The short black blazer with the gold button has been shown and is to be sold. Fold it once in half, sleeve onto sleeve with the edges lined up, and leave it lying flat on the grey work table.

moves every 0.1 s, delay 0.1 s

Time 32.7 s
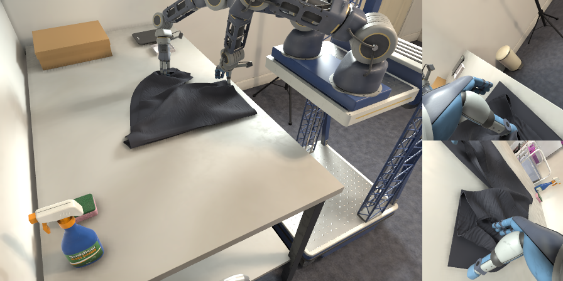C542 R446678578492598516508516402080t513489603i518588605m504590605r489590603e509590565 L515678547499600502532502405081t513510603i518411604m503411605r490410602e536561484

R501496502504500503500 L500498502503500502500e501500503
R501497502505500503500 L500498502503500502500e499502500
R501497503505500503500 L499499502504500502500
R502497505505500503500 L499498505504500502500
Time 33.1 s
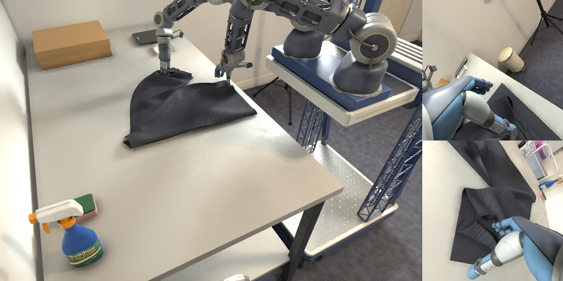C542 R446677580489597522507523403080t513489603i518588605m504590605r489590603e510583565 L515678548497600506532507405081t513510603i518411604m503411605r490410602e535562484

R502497508506500503500e498488495 L497498508504500502500
R502496510506500503500e499489496 L495497510505500503500
R501496512506500503500 L494498511505500503500
R502496516506500503500 L493498513504500502500
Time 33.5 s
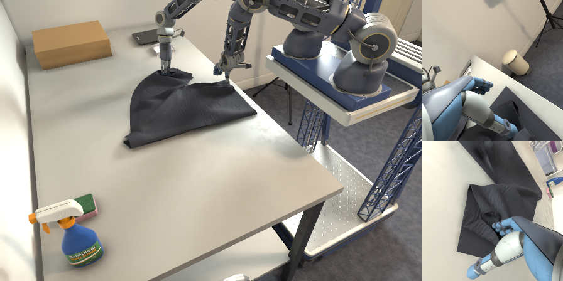C542 R446676584485594531506532405080t513489603i518588605m504590605r489590603e510578564 L513677552494599513531514406081t513510603i518411604m503411605r490410602e535564484

R502497517506500503500 L492498515504500502500
R502497518506500504500 L491497516505500503500
R502498518506500504500 L491498517504500503500
R502498519506500503500 L490500518504500502500
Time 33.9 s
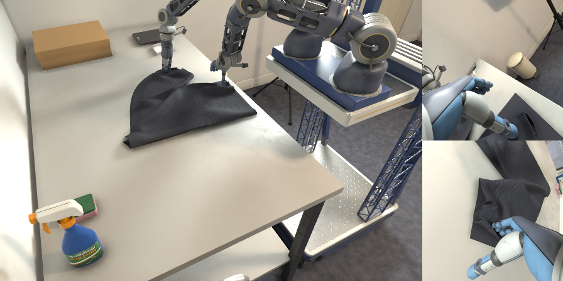C542 R447675592480590539504541409080t513489603i518588605m504590605r489590603e511576566 L509677559490598519531522407081t513510603i518411604m503411605r490410602e534568485

R502499520505500502500 L490501518504500502500
R501499520505500503500 L490501517504499502500
R502499519504500503500 L491500517503500502500
R502498518504500502500 L491499516502500502500
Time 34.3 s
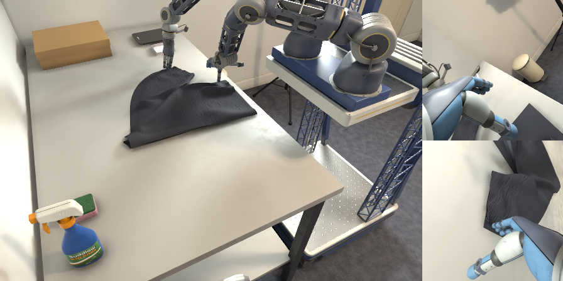C542 R447675601476585546502548412080t513489603i518588605m504590605r489590603e513577568 L504677568488596525530528409081t513510603i518411604m503411605r490410602e533575487

R502498517503500501500 L492498515502500501500
R501496514502500501500 L493496513502500501500
R502488507 L496489507
R502478501499500500500 L500479501500500500500
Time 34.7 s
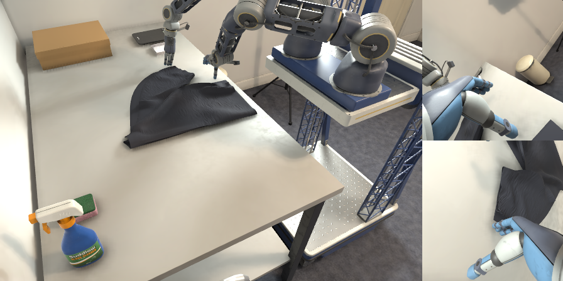C542 R447674608475583549502551414080t513489603i518588605m504590605r489590603e514577570 L500676574487595527530530409081t513510603i518411604m503411605r490410602e533577488

R503470496496500498500 L503470496498500499500
R504466493494500497500 L505466492497500498500
R507462488491501495500 L507462488495500498500
R510461484489501494500 L510461483494500497500
